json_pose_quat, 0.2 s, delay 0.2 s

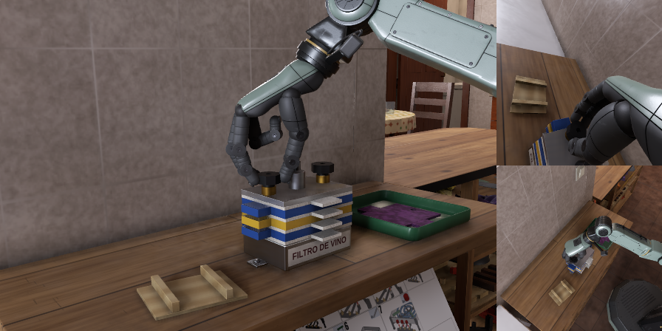R 441 444 136, -1 0 -100, 39 92 0, 25, tips 16 34 148, 31 78 150, 9 78 150, -14 50 70. Camera -241 657 286, 95 -25 -19, -26 -96 -3
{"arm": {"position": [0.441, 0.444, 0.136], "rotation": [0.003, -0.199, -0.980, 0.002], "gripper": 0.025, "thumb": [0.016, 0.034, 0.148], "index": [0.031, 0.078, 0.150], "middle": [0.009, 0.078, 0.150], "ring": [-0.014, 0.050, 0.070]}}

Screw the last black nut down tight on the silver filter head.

{"arm": {"position": [0.441, 0.444, 0.137], "rotation": [0.002, -0.457, -0.889, 0.001], "gripper": 0.010, "thumb": [0.026, 0.070, 0.134], "index": [0.028, 0.060, 0.144], "middle": [0.008, 0.060, 0.142], "ring": [-0.014, 0.052, 0.068]}}
